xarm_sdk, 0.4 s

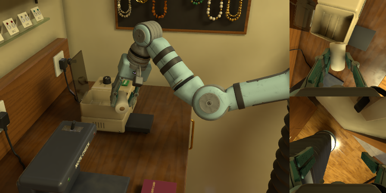R 252 -289 227, 0 0 -100, 0 -100 0, 120. L 494 511 150, 32 19 -93, -37 -87 -31, 41. Camera -220 922 598, 72 -50 -47, -57 -82 -1
right.set_servo_cartesian([252.3, -288.8, 226.6, -180.0, 0.0, 0.0])
right.set_gripper_position(850)
left.set_servo_cartesian([493.5, 511.5, 150.4, -161.6, -12.1, -27.1])
left.set_gripper_position(287)

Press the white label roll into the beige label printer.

right.set_servo_cartesian([251.9, -289.3, 226.6, -179.9, 0.1, 0.0])
left.set_servo_cartesian([564.7, 510.2, 166.7, -153.1, -6.1, -42.9])
left.set_gripper_position(221)
